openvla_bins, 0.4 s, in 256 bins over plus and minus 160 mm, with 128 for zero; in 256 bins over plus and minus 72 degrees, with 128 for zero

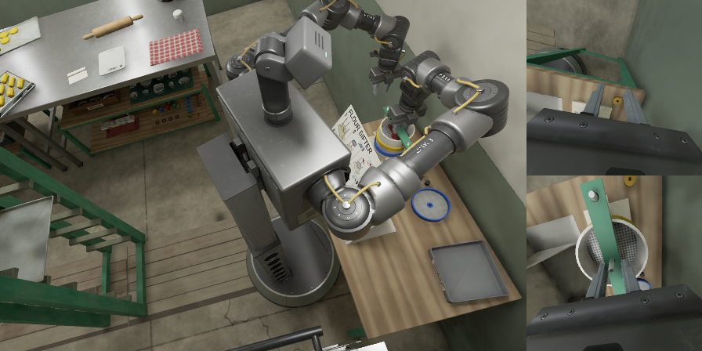R 498 -171 1104, 15 47 87, 96 -27 -3, 26. L 496 -360 1280, 15 47 87, 96 -27 -2, 36. Base. Camera 1154, -15 -47 -87

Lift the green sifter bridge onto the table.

126 121 115 128 128 128 0 128 128 128 128 128 128 83 128 128 128
